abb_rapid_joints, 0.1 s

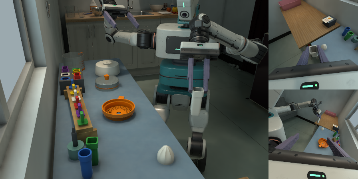R joints 103 126 -39 125 -23 81 -26, 218 -306 338, 64 64 -42, 74 -67 11, 128. L joints 97 12 -67 76 -132 93 58, 674 66 224, 73 5 -69, 7 -100 0, 36. Torso joints 203. Base. Camera 1392 25 546, -88 -22 -43, -24 97 0
T_ROB_R: MoveAbsJ [102.6,126.2,-39.4,124.7,-23.3,81.5,-25.6], vmax, fine, tool0;
T_ROB_R: g_MoveTo 128.0;
T_ROB_L: MoveAbsJ [97.0,12.2,-66.9,75.6,-132.1,93.4,57.6], vmax, fine, tool0;
T_ROB_L: g_MoveTo 35.9;
Set_torso [202.8];
Set_base [0.0,0.0,0.0];

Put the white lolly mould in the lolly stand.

T_ROB_R: MoveAbsJ [102.7,126.3,-39.5,124.6,-23.3,81.5,-25.7], vmax, fine, tool0;
T_ROB_L: MoveAbsJ [97.0,12.1,-67.0,75.5,-132.2,93.4,57.7], vmax, fine, tool0;
T_ROB_L: g_MoveTo 0.0;
Set_base [-0.2,0.0,-3.2];
